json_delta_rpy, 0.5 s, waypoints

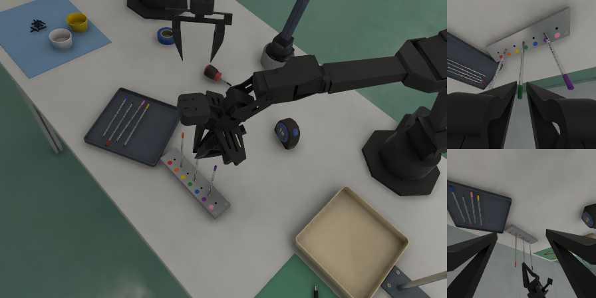R 311 -78 168, 40 37 -84, -68 74 0, 66. L 502 95 148, 40 -29 -87, 56 83 -2, 13. Camera 785 295 713, -48 -25 -84, -63 77 14

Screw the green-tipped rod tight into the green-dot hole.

{"right": {"position": {"x": -0.1, "y": -0.1, "z": -1.0}, "rotation": {"roll": -0.3, "pitch": 0.1, "yaw": 0.1}}, "left": {"position": {"x": 1.8, "y": -0.5, "z": -14.2}, "rotation": {"roll": 1.7, "pitch": -0.4, "yaw": 49.6}}}
